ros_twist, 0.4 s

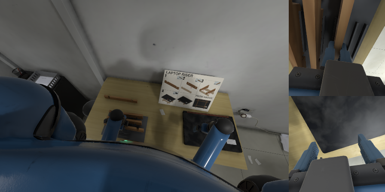R 352 -301 881, 10 -4 -99, 0 -100 4, 94. L 250 227 812, 0 0 -100, -99 -12 0, 14. Base. Camera 95 19 1603, 49 15 -86, 29 -96 0

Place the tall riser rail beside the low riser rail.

right_twist: {linear: {x: 0.000, y: 0.000, z: 0.000}, angular: {x: 0.00, y: 0.00, z: 0.00}}
right_gripper: {position: 0.094}
left_twist: {linear: {x: 0.001, y: 0.001, z: 0.133}, angular: {x: 0.01, y: -0.13, z: 0.00}}
left_gripper: {position: 0.000}
cmd_vel: {linear: {x: 0.000, y: 0.000}, angular: {z: 0.000}}
